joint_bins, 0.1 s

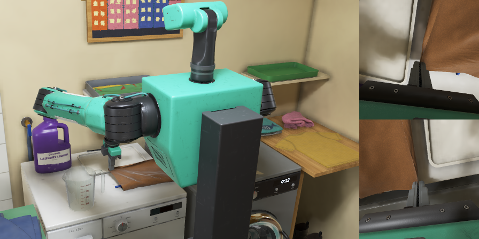R joints 58 31 -81 89 57 -78 -31, 606 -141 53, 10 0 -99, 99 0 10, 2. L joints 82 20 -118 85 77 -57 -19, 615 86 51, 11 0 -99, -99 2 -11, 2. Torso joints 802. Base. Camera -1005 691 991, 80 -47 -38, -49 -87 5

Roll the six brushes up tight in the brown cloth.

127 127 128 126 127 130 127 12 126 127 128 126 127 129 128 11 128 128 128 128
